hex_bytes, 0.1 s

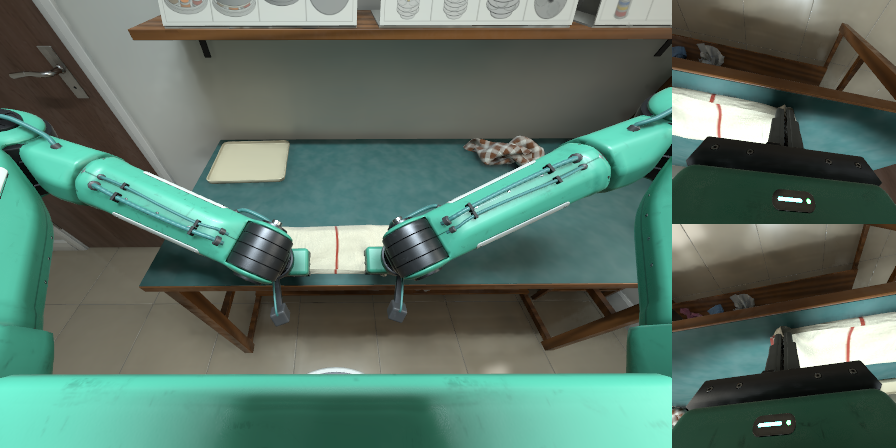R 111 481 270, -1 93 37, -100 0 -2, 2. L -105 480 265, 1 93 38, -100 2 -2, 2. Base. Head 0 50. Camera 1287, 0 77 64, 100 0 0

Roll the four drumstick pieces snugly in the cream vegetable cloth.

81780581D8098297FDFFF8157FF824800800800FF6800800800800800
